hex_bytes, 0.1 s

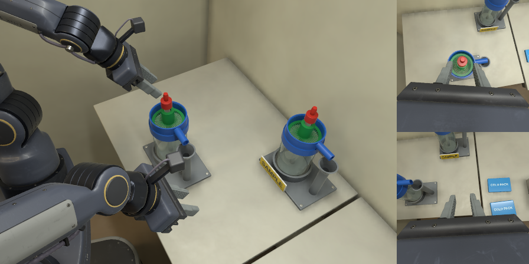R -16 582 293, 53 79 31, 49 0 -87, 30. L -103 561 594, 56 81 16, 28 0 -96, 44. Base. Camera 869, 1 78 63, 100 -1 0

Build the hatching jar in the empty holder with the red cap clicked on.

7FE7FE7FD800800800B927F37FB724800800800999800800800
